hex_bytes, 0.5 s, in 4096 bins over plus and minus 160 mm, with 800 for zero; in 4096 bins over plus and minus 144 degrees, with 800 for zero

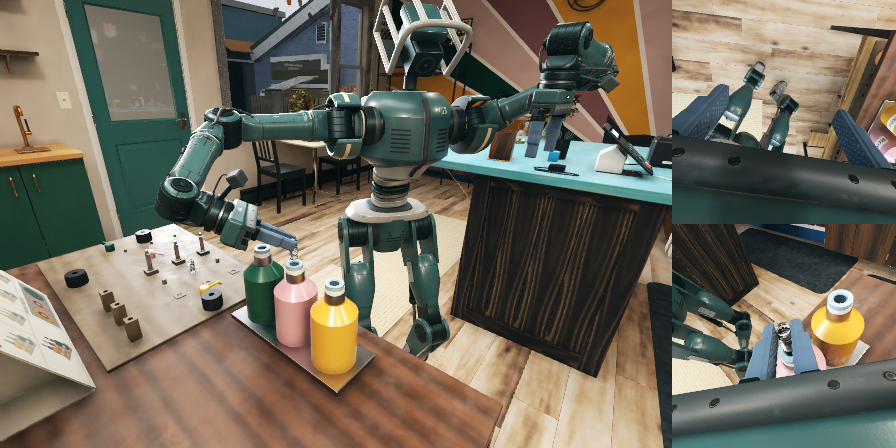R -87 273 569, 88 45 16, 18 0 -98, 16. L 452 113 725, 0 100 0, -73 0 -68, 110. Base. Camera 1307, 1 38 92, 100 -2 0

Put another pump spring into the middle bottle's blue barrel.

6D17FF894800800800FFF800800800800800800000800800800
